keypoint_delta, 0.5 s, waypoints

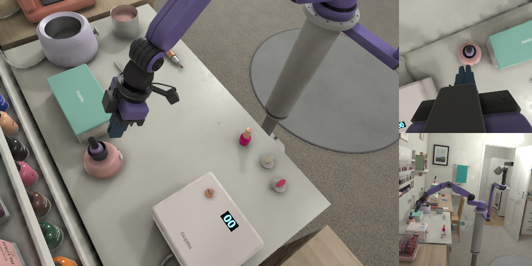R -153 538 321, -39 90 -19, -42 1 91, 3. Camera 695, 6 86 51, 100 -7 0

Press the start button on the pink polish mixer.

R522587493501506525511506519
